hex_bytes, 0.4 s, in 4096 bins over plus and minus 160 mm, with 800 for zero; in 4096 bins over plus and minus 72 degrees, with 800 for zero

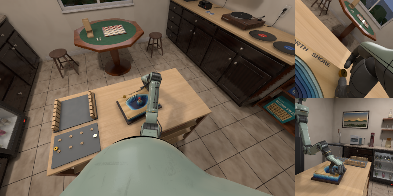R -8 730 656, 8 99 9, -46 -5 89, 16, tips 22 32 129, 23 81 130, 8 53 89, -13 48 79. Base. Camera 796, 0 80 59, 100 0 0

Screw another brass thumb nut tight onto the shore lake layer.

7F482F7FD75F7144BADC9800800800800800800800800800800800800800800800
